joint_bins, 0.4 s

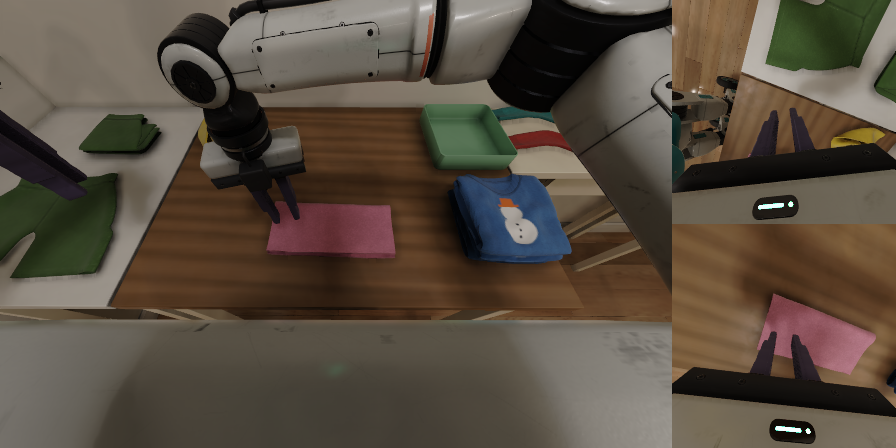R joints 103 -9 -98 80 103 -88 77, 384 99 63, 1 -10 -100, 17 -98 10, 28. L joints 91 79 -63 114 100 -113 -23, 363 392 174, 4 0 -100, 87 50 3, 22. Torso joints 269. Base. Head 0 58. Camera 139 0 423, 53 0 -85, 0 -100 0

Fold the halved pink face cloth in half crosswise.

118 107 123 98 127 130 153 56 128 128 128 128 128 128 128 44 128 128 128 128 128 128
